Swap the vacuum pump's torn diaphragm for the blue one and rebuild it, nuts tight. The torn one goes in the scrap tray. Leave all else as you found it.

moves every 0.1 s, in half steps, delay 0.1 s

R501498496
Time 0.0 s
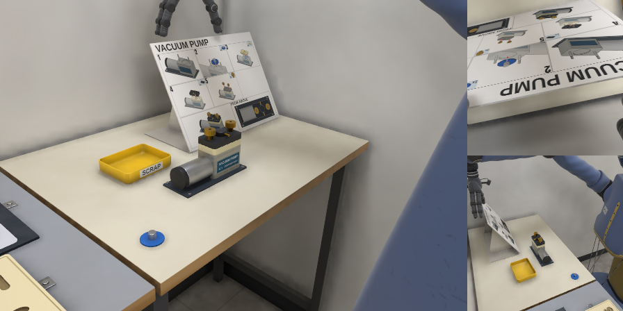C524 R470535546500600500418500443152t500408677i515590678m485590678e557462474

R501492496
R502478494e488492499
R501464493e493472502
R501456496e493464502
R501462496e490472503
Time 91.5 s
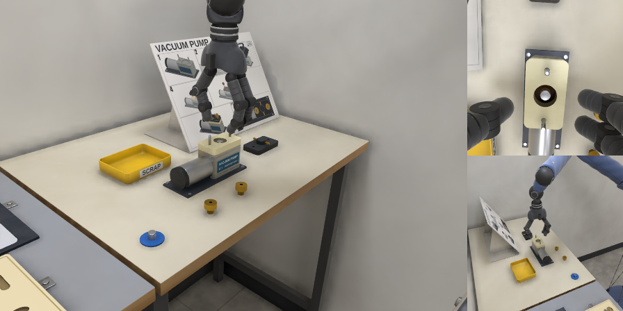C524 R496575467500600500577500436065t500456676i515543678m485543678e601460454

hold
R498512496
R500528497
R498536499i500499500m500499500
R498536499i500500501m500500501
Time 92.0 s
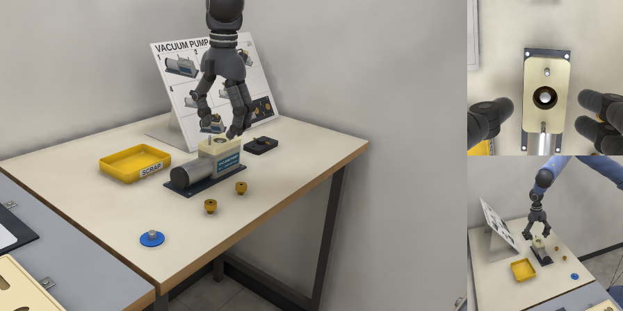C524 R495580467500600500577500436065t500456676i515543678m485543678e600463455

R500532497t500507500i500495500m500495500
R501526496t500503501i500497500m500497500
R501514496t500504501i500495500m500495500
Rt500504500i500495500m500495500
Rt500505500i500495500m500495500
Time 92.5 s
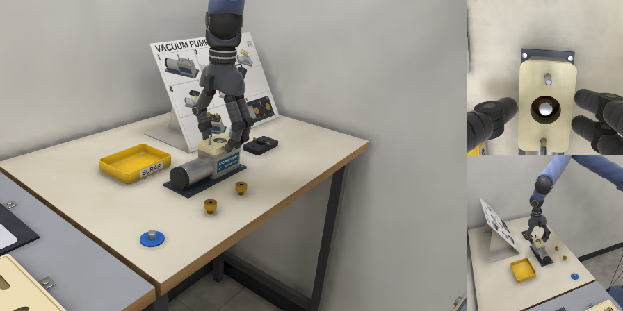C524 R495587467500600500577500436055t500461677i515538678m485538678e600466457

Rt500505500i500495500m500495500
Rt500510498i500493499m500493499
Rt500520494i500485496m500485496
Rt500528490i500479494m500479494
R500496497t500527491i500479494m500479494
R500484497t500528491i500477494m500477494
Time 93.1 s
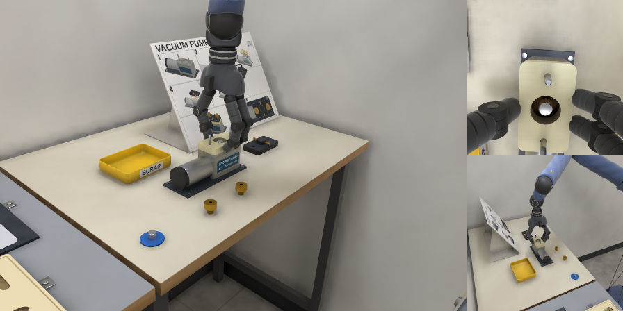C524 R495587467500600500577500436050t500464676i515536678m485536678e600466457

R500470497
R500460497e500480490
R500460497
R498464496
R500470497
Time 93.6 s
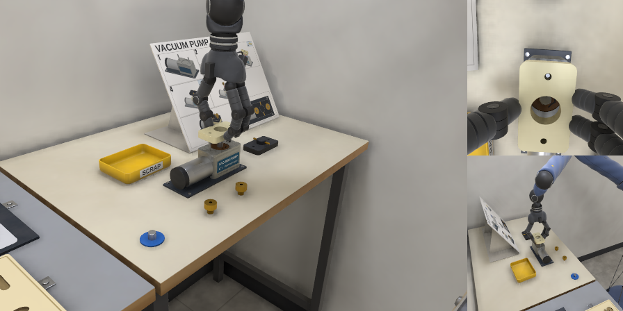C524 R495578467500600500577500436050t500464676i515536678m485536678e601461455

R500480497
hold
hold
hold
R518492499
R538490500
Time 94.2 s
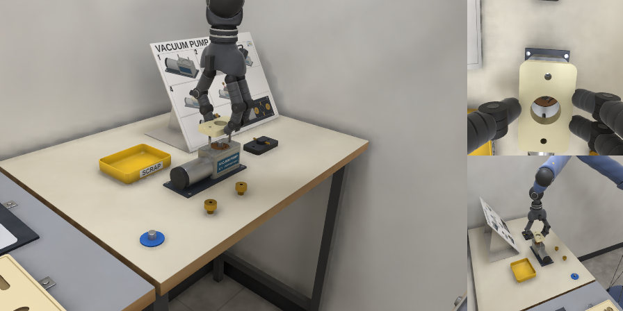C524 R497576467500600500577500436050t500464676i515536678m485536678e603460454

R563492501
R580498502e573502507
R586510501e578508508
R582526499e574520513
R571550500e560532517
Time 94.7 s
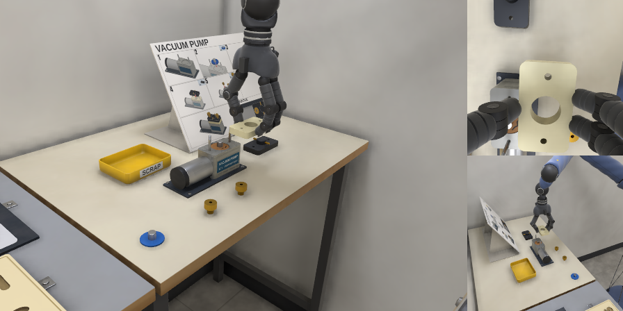C524 R518578468499600500577501436050t500464676i515536678m485536678e623462456

R556568501e542542521
R538574500e525546523
R528572500e517544521
R517558498e508536516
R508542496e503528512
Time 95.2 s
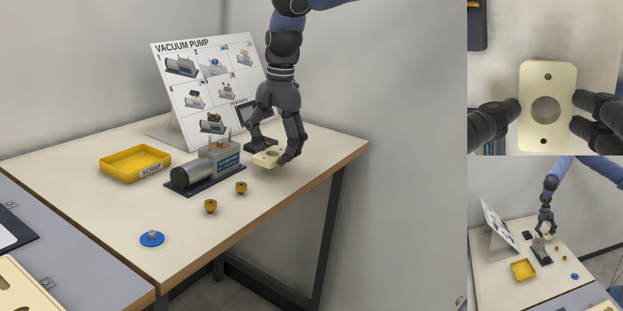C524 R528598469500600500577500436050t500464676i515536678m485536678e630472461

R504528498e498520509
R502524497t500521494i500483496m500483496
R500512497t500507499i500494499m500494499
R500502497t500499500i500501500m500501500
Rt500498500i500502500m500502500
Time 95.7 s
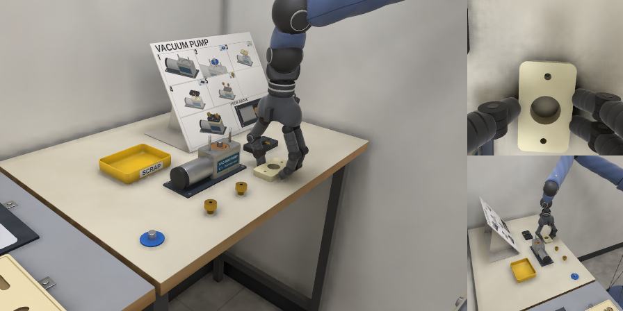C524 R529603469500600500577500436053t500462677i515537678m485537678e629475462

Rt500497500i500503500m500503500
Rt500497500i500504500m500504500
Ri500504500m500505500
R500500497i500505500
Rm500504501
R500496497m500504501
R500478497i500503501
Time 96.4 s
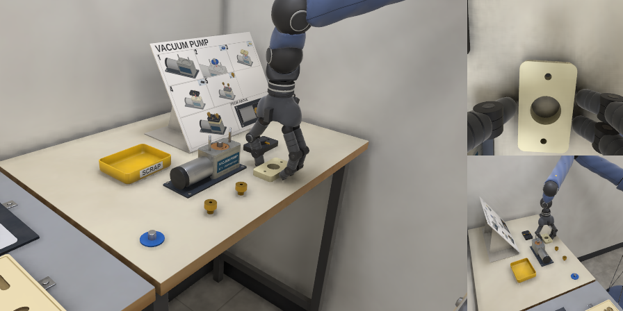C524 R529603469500600500577500436061t500459676i515542678m485542678e629475462

R498454496i500500501
R488428496500498500500t500499500i500499500m500499500
R475414493500496500500t500504500i500496500m500495500e488456480
R458410492500492500500t500512500i500488499m500488499
R445416492501490498500i500488500m500487500
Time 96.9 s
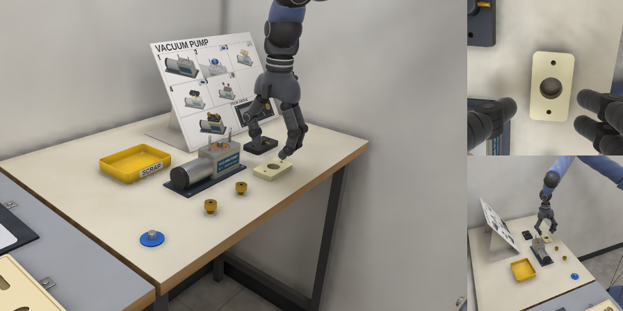C524 R523585468499600500579500439054t500463677i515539678m485539678e628465458

R429436493501488498500t500512500i500488500m500487500
R413458490500486500500t500505500i500489500m500489500e419478487
R407480488500486500500t500504500i500495500m500494500e410486488
R412494489500486500500t500501500i500499500m500499500
R431500491500488500500t500507498i500496498m500495498
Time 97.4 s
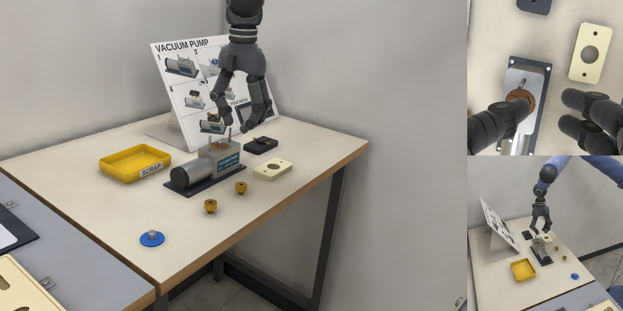C524 R501575466501600500586499450029t500474676i515526678m485525678e606458453

R452500493502492501500t500501500i500498500m500499500
R477498494t500506498i500494498m500494498
R494496495t500512496i500490497m500490497
R500496497t500498501i500500501m500501501
Rm500504502
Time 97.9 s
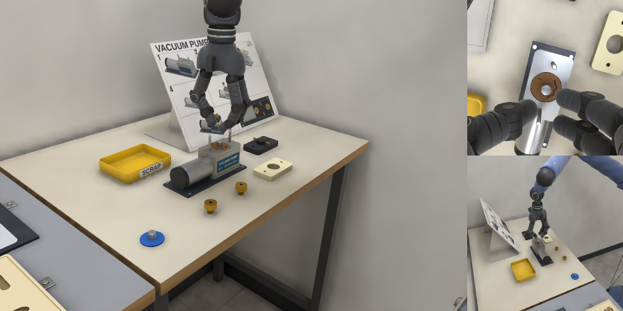C524 R494575466500600500588500453012t500484674i515518676m485517676e600459453

R500500497t500494503m500505502
R500512497i500500501m500500501
R500524497t500503500i500497500m500497500
R500532497t500502499i500497499m500498499
R500536497t500503500i500497500m500497500
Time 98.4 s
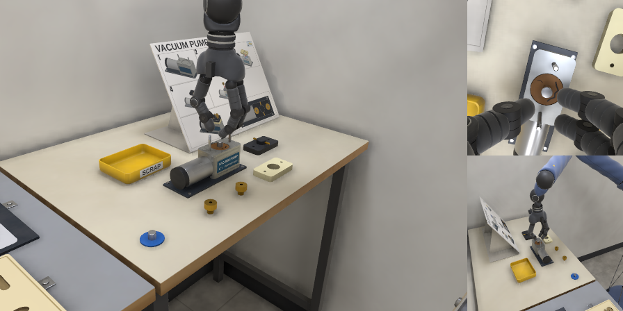C524 R494581466500600500588500453019t500479676i515520678m485520678e599462454

R500532497t500502499i500498499m500498499
R500526497t500504499i500497499m500497499
R500514497t500501500i500499500m500499500
Rt500502500i500498500m500498500
Rt500499501i500500501m500500501
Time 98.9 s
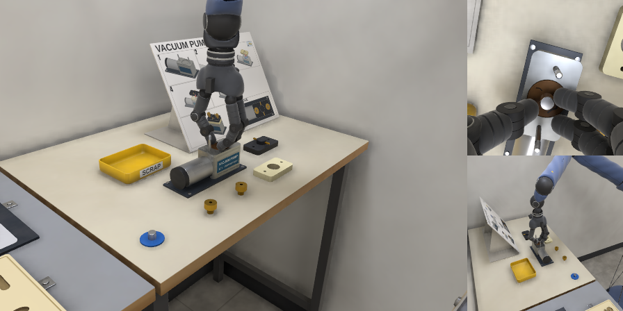C524 R494587466500600500588500453013t500482676i515518678m485518677e599465456

Rt500501500i500499500m500499500
R500498497t500503499i500497499m500498499
Rt500504500i500496500m500496500e496500499
Rt500503501
Rt500498501i500502501m500497501
R500498497m500496500
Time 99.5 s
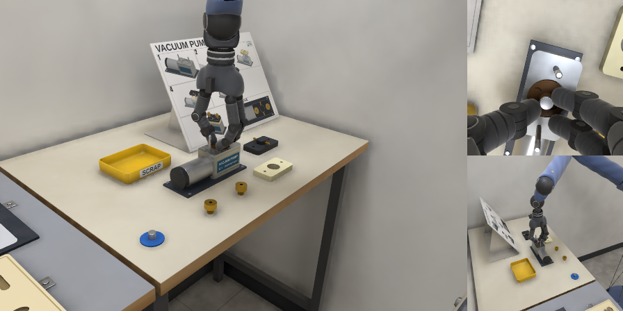C524 R494587466500600500588500453008t500484677i515516678m485514678e598465456

Rt500497500m500496500
Rm500495500
Rm500496500
Rt500501500i500498500m500500499
Rt500505499i500495499m500499499
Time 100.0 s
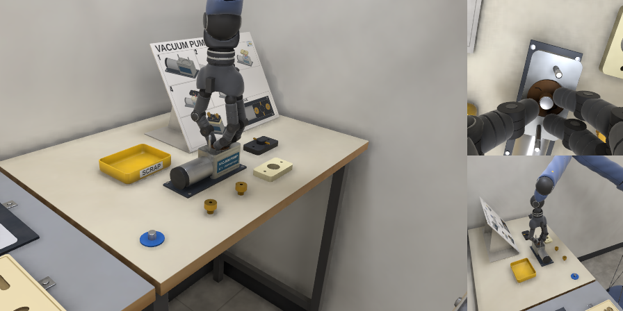C524 R494587466500600500588500453008t500482676i515517678m485508678e598465456

Rm500499499
Rt500504499
Rt500503499i500496499m500498500
R500490497
R500476497t500503499
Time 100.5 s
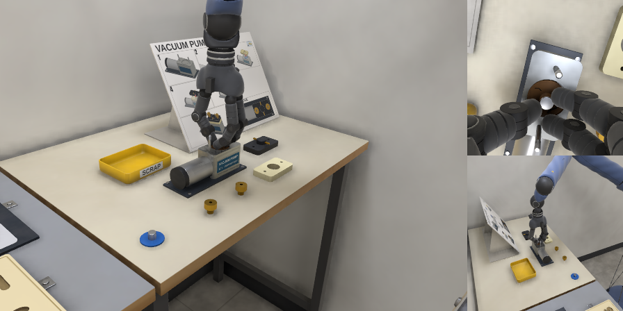C524 R494586466500600500588500453004t500485676i515515678m485507677e598464456

R500462497
R500456497i500495499m500499500
R498458496500498500500t500503499i500495498
R498462496
R500474497t500504499
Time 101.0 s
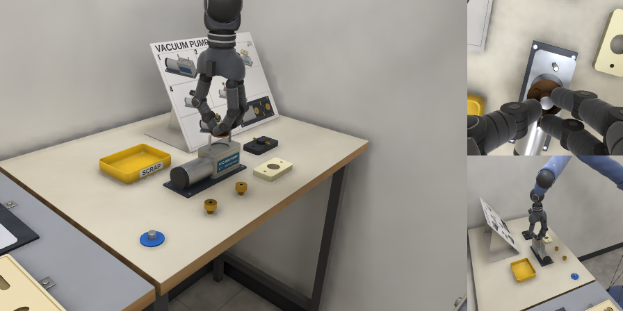C524 R494576466500600500588500453003t500485676i515515678m485506677e600460453

R500488497
hold
hold
R481492498500512500500
R462488496500526500500e462504496
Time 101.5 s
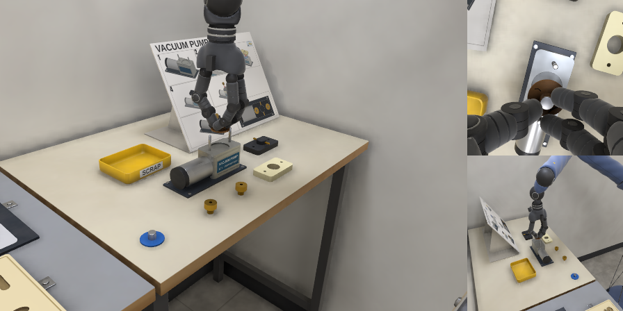C524 R493575466500600500587500450002t500486676i515515678m485506677e599459453

R450492496500532500500
R447498496500534500500
R448506498500536500500
R447508496500536500500
R447514496502536501500
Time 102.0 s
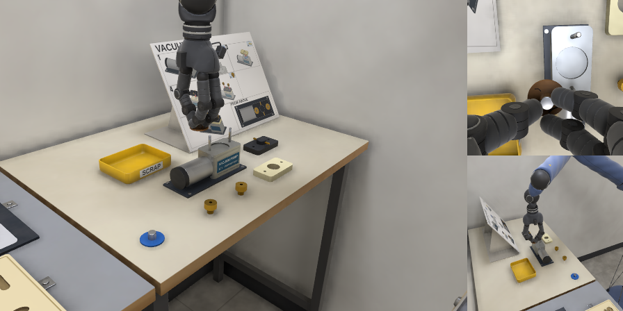C524 R479575466500600499566499425002t500486676i515515678m485506677e585463452

R446518498502536501500
R446522498500536500500
R447522496500534500500e438516485
R447524496503534500500e439506477
R445520495503536500500e442518483
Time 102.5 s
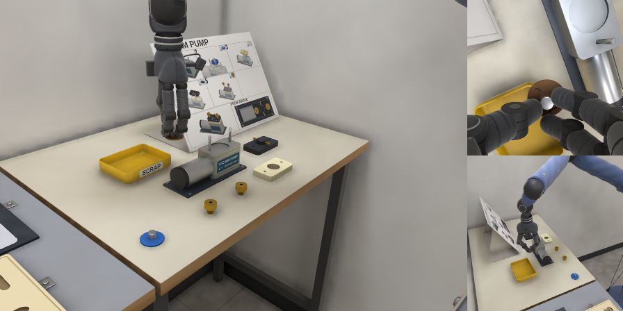C524 R464582466501600500537499407002t500486676i515515678m485506677e569468449

R447522496502536501500e446534491
R446522498502536501500e448538492
R446522498502536501500
R448520498502536501500
R452520496502532501500
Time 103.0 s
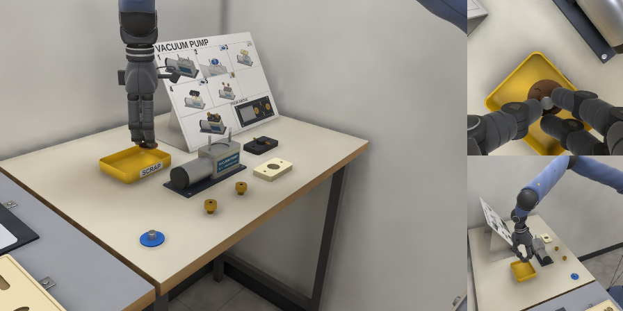C524 R449589466501600500502500400002t500486676i515515678m485506677e554477446

R460514496502524501500
R480508497502514501500
R494500498
hold
hold
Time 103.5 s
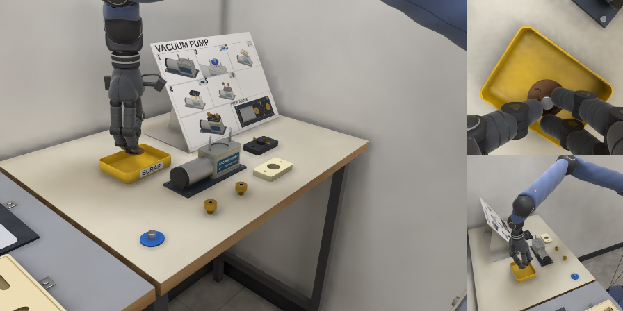C524 R443591466500600500490500401002t500486676i515515678m485506677e550481444

R498510496500500500500
R500524497
R501532496
R502532497
R501528498
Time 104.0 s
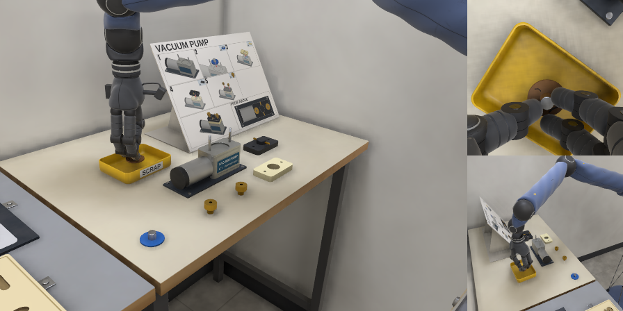C524 R444598466500600500490500401002t500486676i515515678m485506677e549485446

R500522497t500502499i500496499
Rt500501500i500499500
Rt500499500i500501500m500501500
Rt500498500i500502500m500503500
R500494497t500497500i500503500m500504500
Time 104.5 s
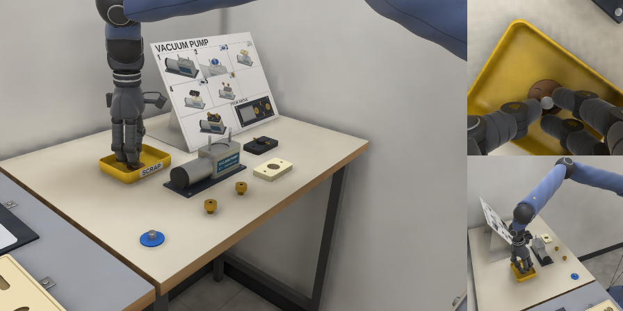C524 R444601466500600500490500401005t500485676i515517679m485507677e549487446

Rt500496500i500504500m500505500
Rt500496500i500504500m500510501
Rt500497500i500501500m500510501
hold
R500494497t500499500
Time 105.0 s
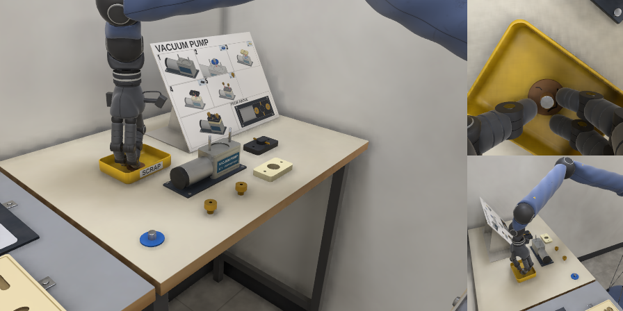C524 R444601466500600500490500401017t500480676i515520679m485518678e549487446

R501476496
R503458490503498502500e509474495
R512460469509494512500
R521470448515488520500
R527482437519486525500
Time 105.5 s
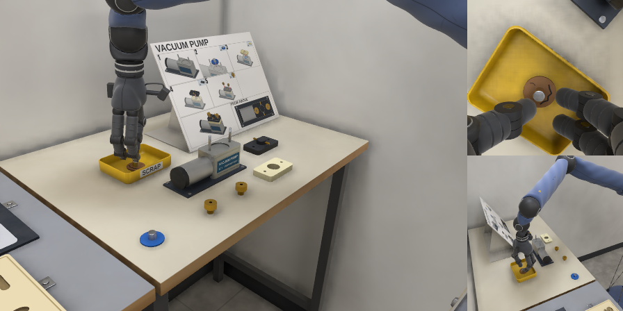C524 R446593460492599507495506400018t500479676i515520678m485519678e559479449

R525490433520484526500
R523494432519484525500
R523496432519484525500e559492521
R523498432519484528500e555494518
R525498430519484525500t500499500m500501500
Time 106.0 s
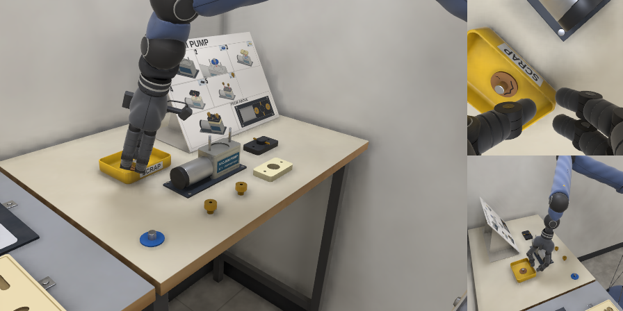C524 R452592442466591523505526404018t500479676i515520678m485519678e577475455

R528500423515484517500
R528500415511482509500
R526498419501482493500e493486492
R521498428492482478500e478478483
R519498434488484470500
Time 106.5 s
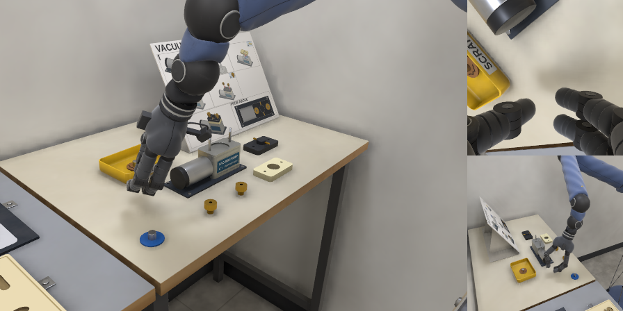C524 R459592421461589521521531407019t500478676i515520678m485520678e577471453

R518498438486486466500
R518496438486484466500
R518496438488484467500i500501499
R517498437488486467500e448488469
R514500440486486469500i500501500e446492468
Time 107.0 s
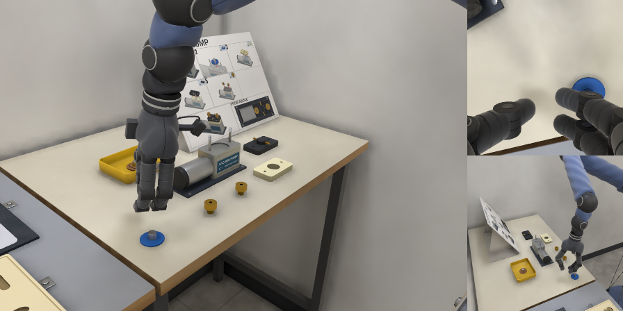C524 R465592404486599507540512409019t500478676i515520678m485520678e565467446

R512504453490488474500
R508510468492492481500
R504508482
hold
hold
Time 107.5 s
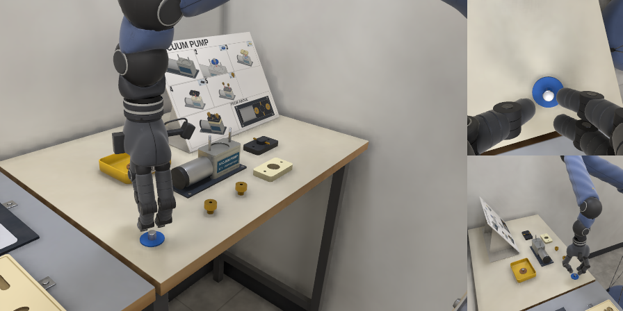C524 R467594397500600500547500412020t500478676i515521678m485520678e558467442

hold
R496516492i500499500
R494534488t500503499i500497499m500498499
R496538492t500502500i500497500m500498500
R498530496t500502499i500498499
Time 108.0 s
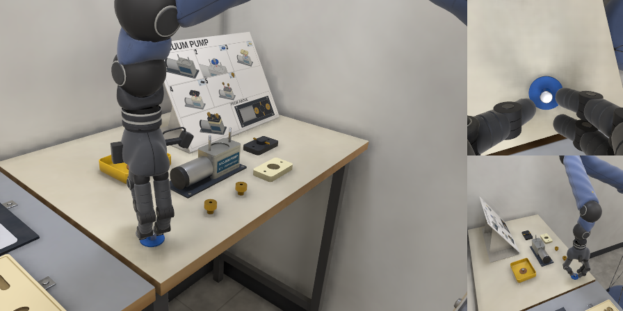C524 R466600395500600500547500412016t500480676i515519678m485519678e555471443

R500516497500500500500t500503499i500497499m500497499
Rt500500501i500499500m500499500
Rt500502500i500498500m500498500
Rt500500501i500499501
Rt500504501i500496501m500496501
Rm500496500
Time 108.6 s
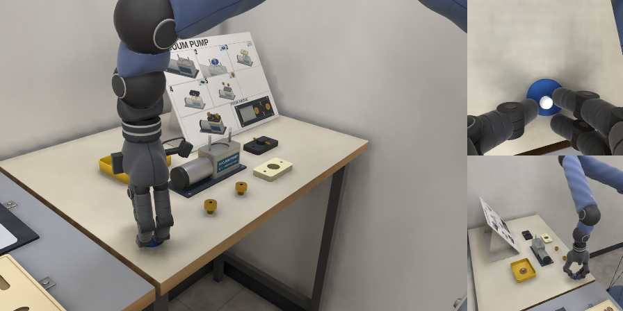C524 R466602395500600500547500412011t500482676i515516678m485516678e554473443

Rt500505500i500495500m500495500
Ri500499500m500495500
Rt500501499i500500499m500495500
Rm500495500
Rt500504498i500495498m500499499
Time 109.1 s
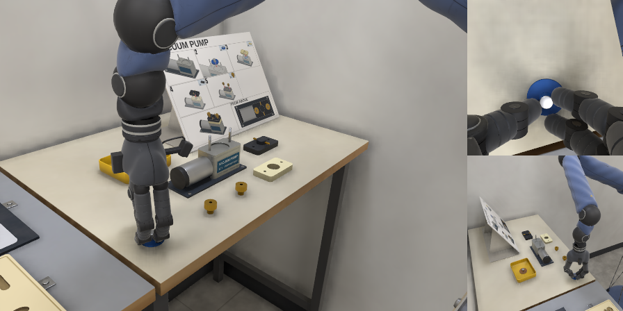C524 R466602395500600500547500412005t500485677i515516678m485509678e554473443

Rt500506498i500493498m500499498
hold
hold
hold
R502476501502500501500
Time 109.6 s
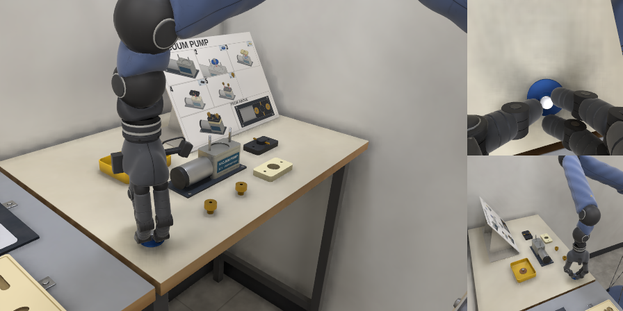C524 R466602395500600500547500412003t500486676i515515678m485508676e554473443

R505456507503498505500
R515452527509492515500e556466513
R524460547513488523500e583470527
R528466555516486528500e595478534
R528470558519484528500e594484533
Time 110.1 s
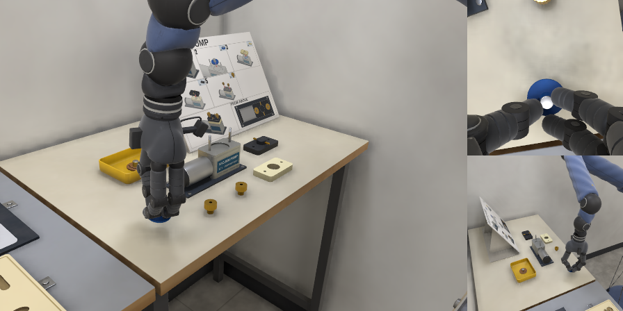C524 R470592405484598508553516416003t500486676i515515678m485508676e571465448

R525472555520486526500e587488528
R525472555523486526500e585492524
R526474554526488525500e581496520
R528472555525488523500
R527470562526486515500
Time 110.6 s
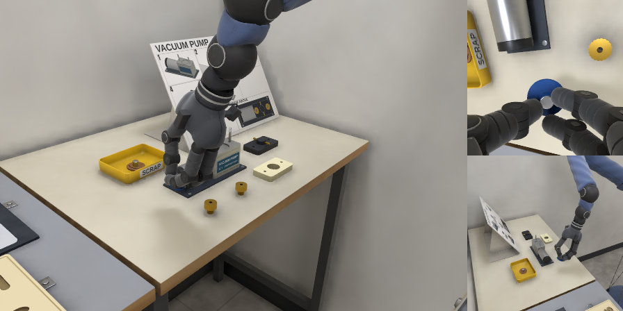C524 R477584422459588525556546431003t500486676i515515678m485508676e594462453

R531472570523486506500
R528472571513488490500e561494507
R525470568501488476500e542484498
R520472565494488469500e525484494
R519476560490488467500
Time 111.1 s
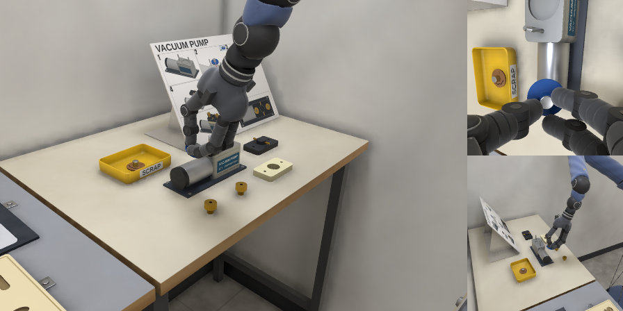C524 R485577442466590526569543442003t500486676i515515678m485508676e608459454

R519476560488488467500
R521480560484488469500
R521488560482486471500
R519496560481486472500
R517510556481488475500e457506497
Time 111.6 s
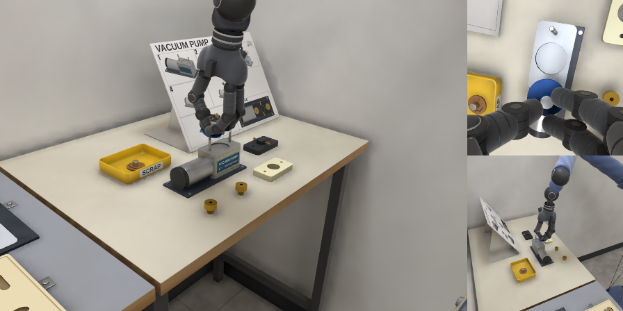C524 R492574459490599508585513449003t500486676i515515678m485508676e606458453

R516524548485488478500
R510534526491492488500
R503538505498498496500
R501524498
R500506497
